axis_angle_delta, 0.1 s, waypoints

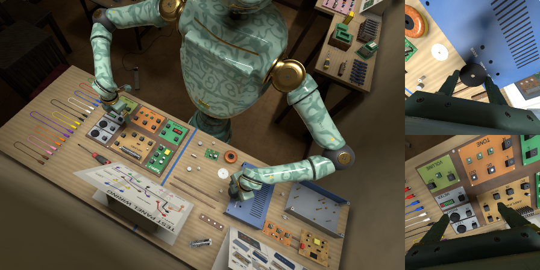R 394 -313 130, 0 1 -100, 0 100 1, 110. L 353 331 102, 6 -4 -100, 57 82 0, 58. Base. Camera 648 255 1034, -41 -19 -89, -58 81 10

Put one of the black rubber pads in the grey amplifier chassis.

right position: 0.0 0.1 0.1; rotation: 0.46 -0.76 0.45 0.5
left position: 0.0 0.0 0.0; rotation: 0.13 -0.15 0.98 0.4; gripper: 5.3
base: -2.3 11.9 12.9
